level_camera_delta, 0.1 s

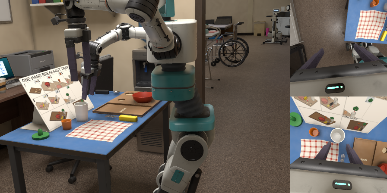R -319 426 1644, -23 96 17, 38 -7 92, 64. L -244 223 1173, 0 100 0, 17 0 99, 128. Base. Camera 1331, -1 26 96, 100 4 0

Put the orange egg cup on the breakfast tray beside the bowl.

R464499462498489506505 L500499500500500500500 B500500500
